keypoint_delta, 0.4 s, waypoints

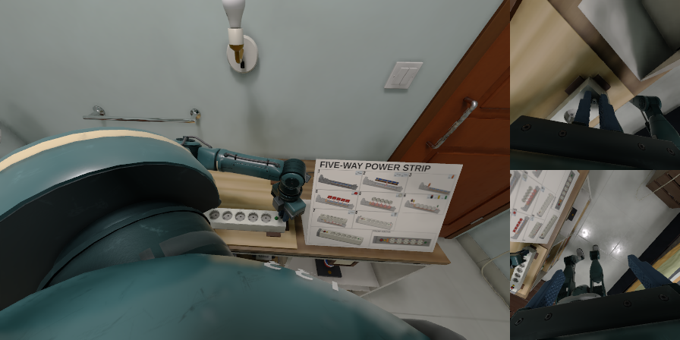R 381 164 4, 0 100 0, 68 0 -73, 110. L 99 525 309, 0 100 0, 49 0 -87, 15. Base. Head 47 45. Camera 601, 0 70 71, 100 0 0

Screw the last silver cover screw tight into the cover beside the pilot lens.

R500500500 L501500497486500512513500490 B500500500
